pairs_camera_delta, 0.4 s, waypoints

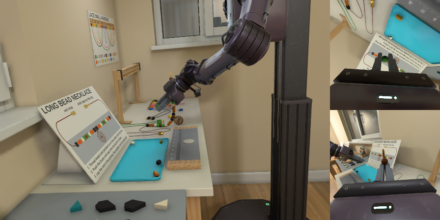R 36 -142 1324, -77 22 -60, -63 -12 77, 4. L -24 -14 1074, -66 64 40, 11 61 -79, 17. Base. Camera 417, -8 -97 -24

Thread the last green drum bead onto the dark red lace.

R: position x=+0 y=+0 z=+0 grip=-4 | L: position x=+26 y=-75 z=+84 rotation rx=-0.2 ry=+10.4 rz=+22.8 grip=-7 | base forward=+1 left=+0 turn_left=+0.0
